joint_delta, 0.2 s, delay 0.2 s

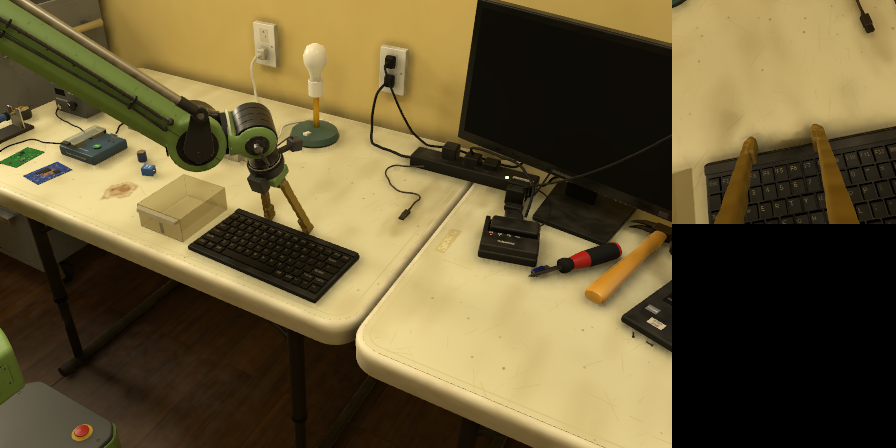R joints 44 24 130 14 75 -45, 600 -462 20, 34 -1 -94, -3 -100 0, 80. Torso joints 23. Camera -286 -1095 751, 71 42 -56, 51 -86 0

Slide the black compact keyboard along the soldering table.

R542488507513514446499
